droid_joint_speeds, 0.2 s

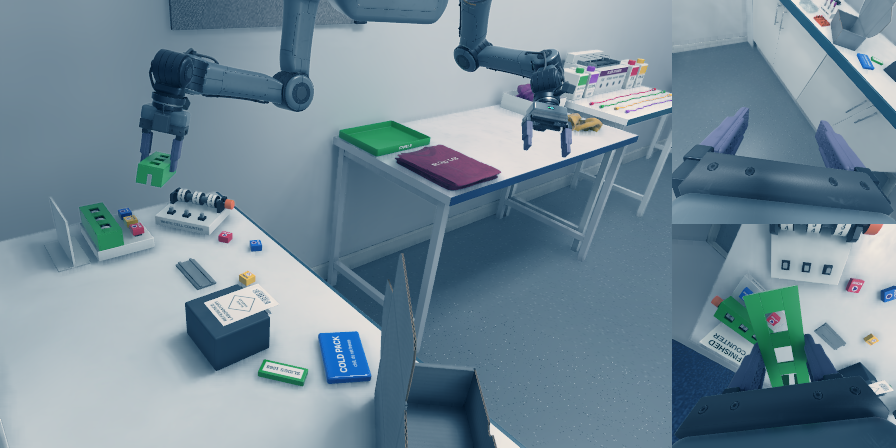R joints 9 0 67 106 -41 -97 -15, 309 -604 1126, 17 -21 -96, 23 96 -17, 53. L joints -37 18 36 126 -58 -19 -139, 346 367 1160, 73 -28 -63, -28 -95 10, 94. Torso joints 725. Base. Camera 1454 -532 1613, -83 26 -49, 25 96 8

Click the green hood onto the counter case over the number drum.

[0.04, -0.27, 0.38, 0.13, -0.51, -0.05, -1.05, 0.55, 0.00, 0.00, 0.00, 0.00, 0.00, 0.00, 0.00, 0.00, 0.000, 0.000, 0.000, 0.00]
